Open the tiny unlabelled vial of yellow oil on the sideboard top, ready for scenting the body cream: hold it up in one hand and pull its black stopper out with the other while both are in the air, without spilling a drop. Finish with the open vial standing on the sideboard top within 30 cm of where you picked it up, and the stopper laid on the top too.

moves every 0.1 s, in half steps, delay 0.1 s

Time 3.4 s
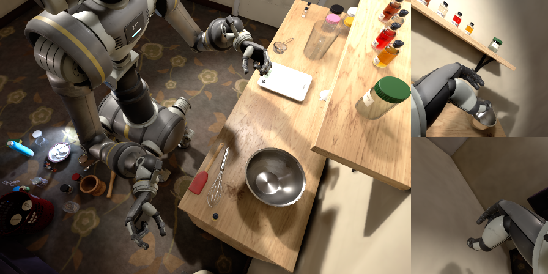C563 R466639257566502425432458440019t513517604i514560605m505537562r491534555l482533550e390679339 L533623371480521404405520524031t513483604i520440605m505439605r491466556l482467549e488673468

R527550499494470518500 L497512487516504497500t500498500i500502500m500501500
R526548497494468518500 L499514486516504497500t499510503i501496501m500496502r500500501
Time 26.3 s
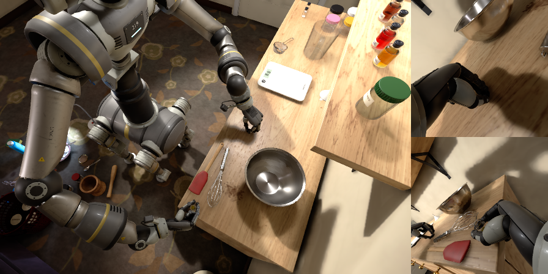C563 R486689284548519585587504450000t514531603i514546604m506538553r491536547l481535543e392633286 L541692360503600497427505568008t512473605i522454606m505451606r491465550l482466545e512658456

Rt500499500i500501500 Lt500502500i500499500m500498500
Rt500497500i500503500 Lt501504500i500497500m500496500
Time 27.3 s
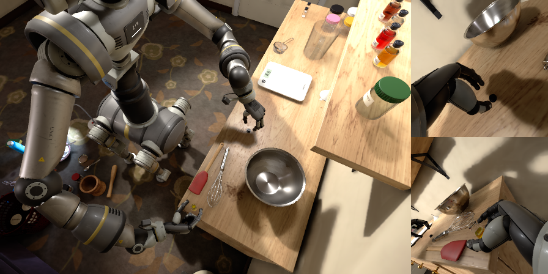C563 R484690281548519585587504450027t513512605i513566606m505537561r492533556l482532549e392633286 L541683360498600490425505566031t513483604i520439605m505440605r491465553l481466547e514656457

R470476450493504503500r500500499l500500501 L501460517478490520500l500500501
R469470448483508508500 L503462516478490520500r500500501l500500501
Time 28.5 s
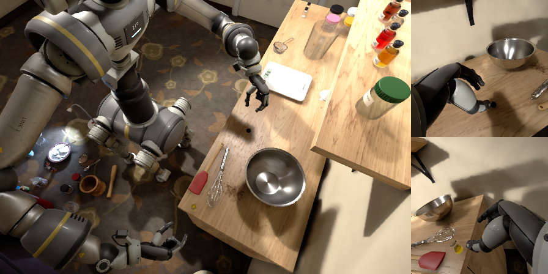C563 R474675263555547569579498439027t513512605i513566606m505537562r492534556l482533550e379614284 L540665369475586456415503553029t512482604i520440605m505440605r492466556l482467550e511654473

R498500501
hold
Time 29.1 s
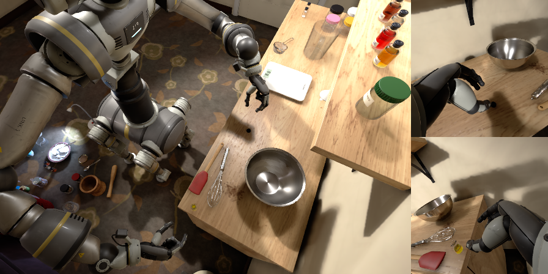C563 R474675263555547569579498439027t513512605i513566606m505537562r492534556l482533550e379614284 L540665369475586456415503553029t512482604i520440605m505440605r492466556l482467550e511654473

hold
hold
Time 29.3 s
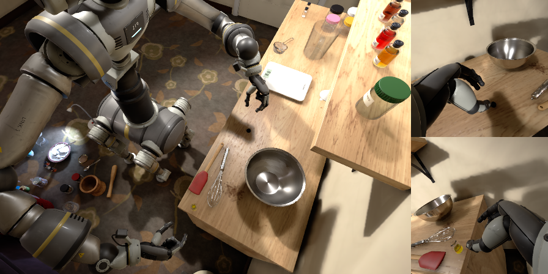C563 R474675263555547569579498439027t513512605i513566606m505537562r492534556l482533550e379614284 L540665369475586456415503553029t512482604i520440605m505440605r492466556l482467550e511654473

hold
hold
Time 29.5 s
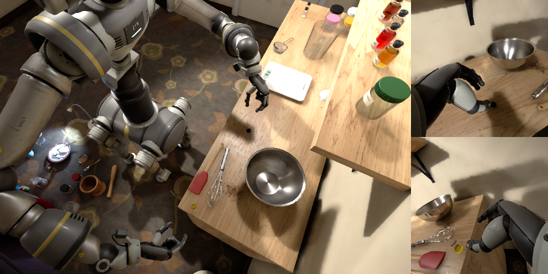C563 R474675263555547569579498439027t513512605i513566606m505537562r492534556l482533550e379614284 L540665368475586456415503553029t512482604i520440605m505440605r492466556l482467550e511654473

hold
hold
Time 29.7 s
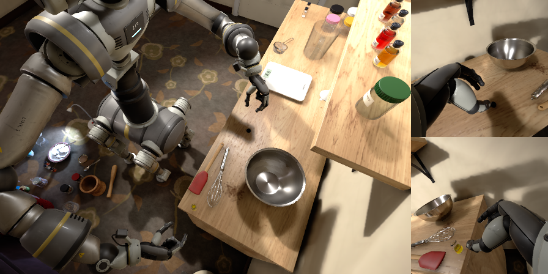C563 R474675263555547569579498439027t513512605i513566606m505537562r492534556l482533550e379614284 L540665368475586456415503553029t512482604i520440605m505440605r492466556l482467550e511654473

done
